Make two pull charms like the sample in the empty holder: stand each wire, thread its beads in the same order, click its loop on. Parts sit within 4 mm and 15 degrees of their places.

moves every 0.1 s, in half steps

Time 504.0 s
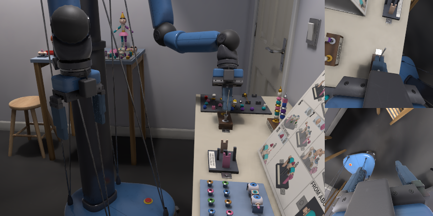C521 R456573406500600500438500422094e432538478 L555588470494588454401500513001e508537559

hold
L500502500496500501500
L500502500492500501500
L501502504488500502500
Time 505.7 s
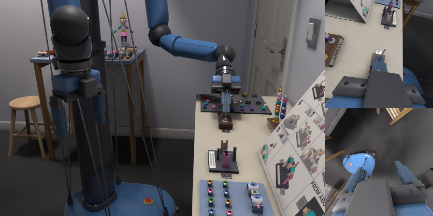C521 R456573406500600500438500422094e432538478 L555591473491570429401500513001e502538568

hold
hold
hold
hold
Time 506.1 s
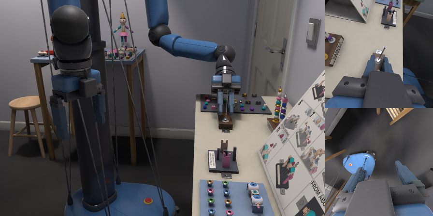C521 R456573406500600500438500421094e432538478 L555591473491570430401500513024e502538568

L500498500
L502486512
L504472528502500500488
L510470543510500499500
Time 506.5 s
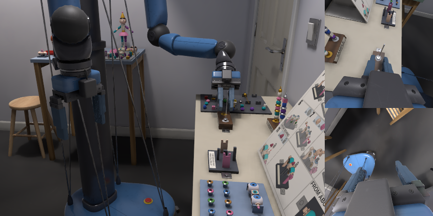C521 R456573406500600500438500421094e432538478 L556589476491571430401500513024e501539569

L519478552522500497500
L530494556538500497500
L539508561552500495500
L544512567557500492500
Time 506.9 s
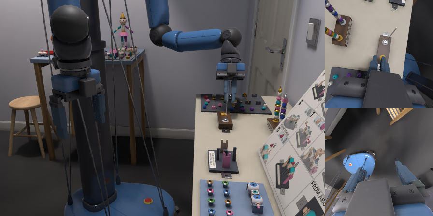C521 R456573406500600500438500422094e432538478 L563587490494589455401500513012e503538567

L546512568559500492500
L546510570561500491500
L546506572561500491500
L546504572561500491500
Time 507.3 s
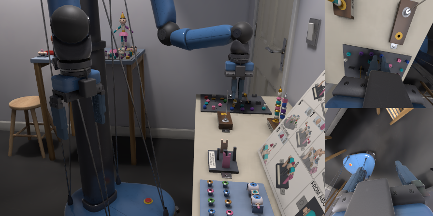C521 R456573406500600500438500422094e432538478 L573589506500600498401500513012e512536560

L546502570561500491500
L546502570561502491500
L544500571561502491500
L544498569559500492500
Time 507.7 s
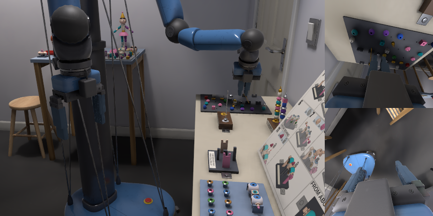C521 R456573406500600500438500422094e432538478 L583589522506590543401500513012e520533552

L544496567557500492500
L536494556550500493500
L526496539538502495500
L515498522522502497500
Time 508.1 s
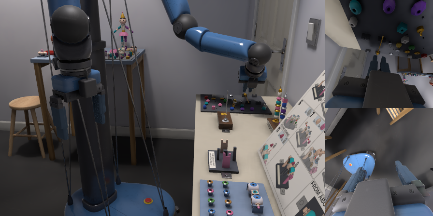C521 R456573406500600500438500422094e432538478 L590589532509572569401500513012e527528545

L505498507
hold
hold
L502512512
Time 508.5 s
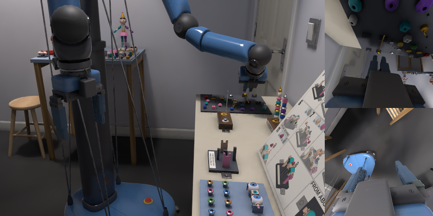C521 R456573406500600500438500422094e432538478 L590589533510571570401500514012e528528544

L503524522
L503530524
L502532518
L501530510
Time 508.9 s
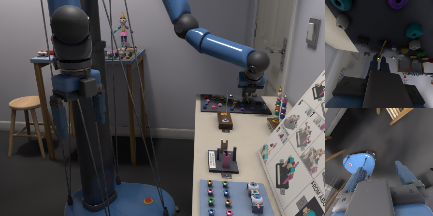C521 R456573406500600500438500422094e432538478 L591596537509571570401500513012e528528546

L501524504
L500514500
L498504500
hold
